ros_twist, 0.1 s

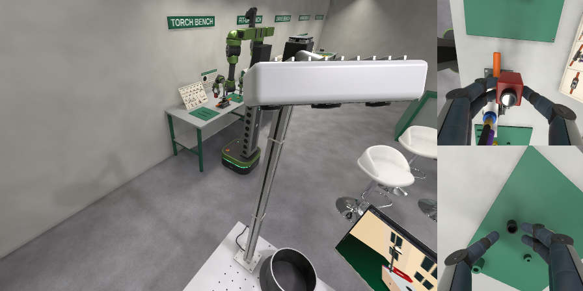R 448 -547 845, 0 0 -100, -64 77 0, 35, tips 0 -27 145, 12 25 146, -12 26 146. L 473 16 976, 0 0 -100, 100 -1 0, 33, tips 0 25 144, 12 -26 146, -12 -26 146. Base. Camera -1060 1830 1866, 51 -63 -59, -77 -64 1

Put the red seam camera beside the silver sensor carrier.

right_twist: {linear: {x: 0.000, y: 0.000, z: 0.000}, angular: {x: 0.00, y: 0.00, z: 0.00}}
right_gripper: {position: 0.035}
right_thumb: {thumb_x: 0.000, thumb_y: 0.000, thumb_z: 0.000}
right_index: {index_x: 0.000, index_y: 0.000, index_z: 0.000}
right_middle: {middle_x: 0.000, middle_y: 0.000, middle_z: 0.000}
left_twist: {linear: {x: -0.057, y: -0.097, z: 0.038}, angular: {x: 0.00, y: 0.00, z: 0.00}}
left_gripper: {position: 0.018}
left_thumb: {thumb_x: 0.000, thumb_y: 0.000, thumb_z: 0.000}
left_index: {index_x: 0.000, index_y: 0.000, index_z: 0.000}
left_middle: {middle_x: 0.000, middle_y: 0.000, middle_z: 0.000}
cmd_vel: {linear: {x: 0.000, y: 0.000}, angular: {z: 0.00}}
